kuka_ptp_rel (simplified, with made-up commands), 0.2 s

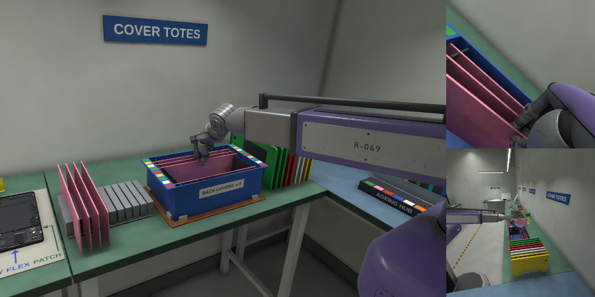R joints -11 81 114 -24 -42 26, 757 94 107, 10 -12 -99, 99 -8 11, 0, tips 13 40 121, 24 54 121, 5 56 122, -8 29 65, -17 31 56. Torso joints 691. Base. Camera -21 591 539, 74 -55 -38, -57 -82 9

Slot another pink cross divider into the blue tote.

PTP_REL {A1 -0.04, A2 0.07, A3 -0.9, A4 -0.01, A5 -0.08, A6 0.02}
GRIP(1.4)
SET_thumb({thumb_x -0.1, thumb_y -1.1, thumb_z -0.1})
SET_middle({middle_x 0.0, middle_y 1.2, middle_z 0.2})
SET_ring({ring_x 0.0, ring_y -0.1, ring_z -1.5})
SET_little({little_x -2.0, little_y 0.0, little_z 0.0})
